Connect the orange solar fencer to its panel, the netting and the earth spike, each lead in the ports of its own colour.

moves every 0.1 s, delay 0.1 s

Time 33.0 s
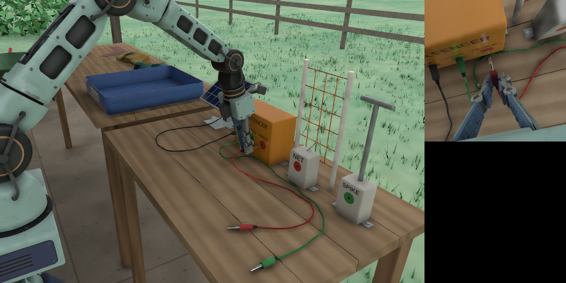C526 R528620491524596513550499414013e450511436

R505500503
R505500503
R505500503
R505500503
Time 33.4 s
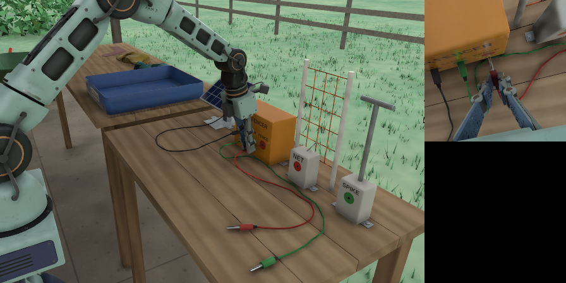C526 R530620492524596513550499414013e451513437

R505500503
R505501503
R505500503
R505500503
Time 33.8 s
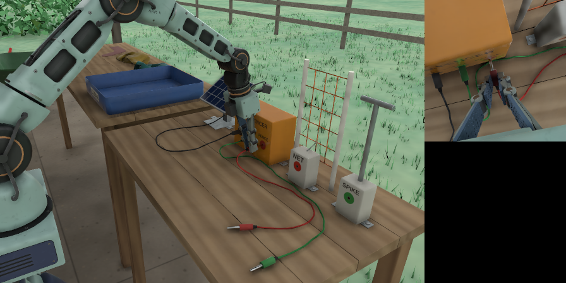C526 R532620494524596513550499414013e453515438

R505500503
R506500503
R507500504
R507500504
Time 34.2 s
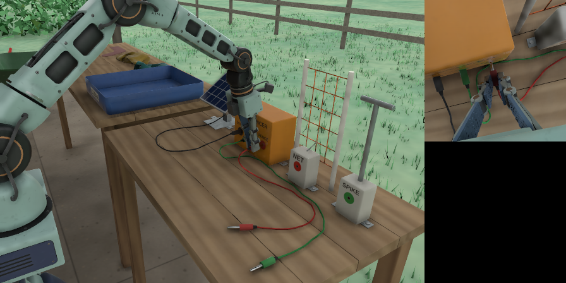C526 R534620495524596513550499414013e454517439

R507500504
R508501504
R509501505
R511501506
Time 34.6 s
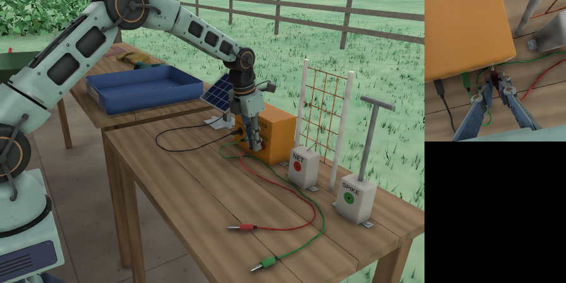C526 R535620495523597512550499414013e455519439

R512501507
R514501508502500498500
R514501508
R513501507
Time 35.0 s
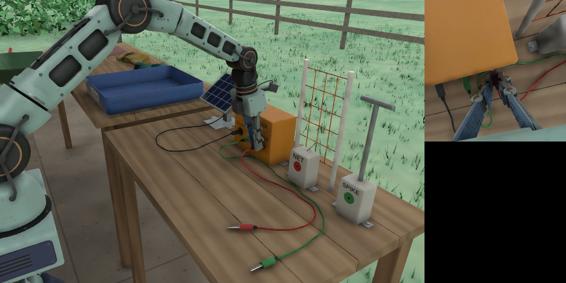C526 R536620496522597512550499414013e457521440

R511501506
hold
hold
R504501502
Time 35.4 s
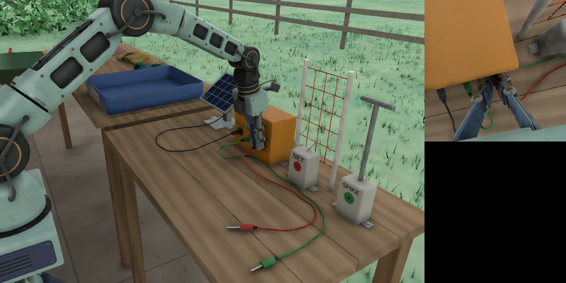C526 R537619497522597512550499414013e457521440

R500501499
R499501499
R499501499
hold
